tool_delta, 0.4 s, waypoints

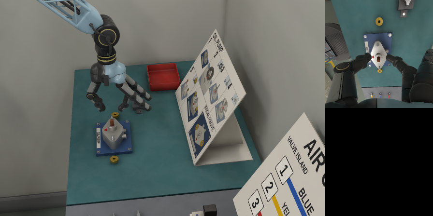R -199 971 1368, -1 100 0, 100 1 0, 40, tips 0 -33 176, 30 123 158, 0 31 178, -30 123 158. Camera 1091, -2 58 81, 100 3 0

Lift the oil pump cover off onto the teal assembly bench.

R473501524500499488500t500499501i500502499m500500500r500502499
